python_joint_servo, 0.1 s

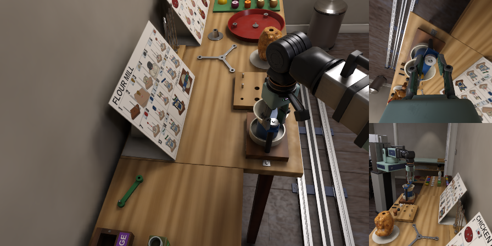R joints 18 92 36 36 0 -92 -168, 558 -162 177, 0 -1 -100, 49 87 0, 34. Torso joints 695. Camera 377 333 779, 48 -44 -76, -76 -64 -11
arm.servo_j([0.307, 1.607, 0.036, 0.036, -0.004, -1.602, -2.938])
arm.gripper.move(0.034)
torso.move(0.695)

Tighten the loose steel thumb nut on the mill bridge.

arm.servo_j([0.306, 1.607, 0.036, 0.036, -0.005, -1.602, -2.869])
arm.gripper.move(0.017)
